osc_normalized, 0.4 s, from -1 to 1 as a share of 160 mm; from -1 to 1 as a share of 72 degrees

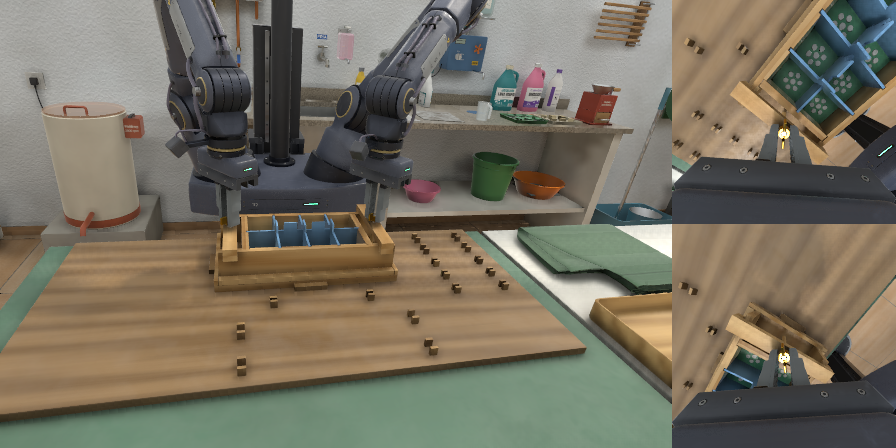R 401 -131 117, 0 0 -100, -79 -61 0, 15. L 399 150 117, 0 0 -100, -79 -61 0, 15. Base. Camera 1114 -108 452, -87 22 -43, 21 98 7

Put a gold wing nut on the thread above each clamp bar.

[0.000, 0.000, 0.000, 0.001, 0.001, -0.127, 0.24, 0.000, 0.000, 0.000, -0.001, -0.001, -0.130, 0.24, 0.000, 0.000, 0.000]
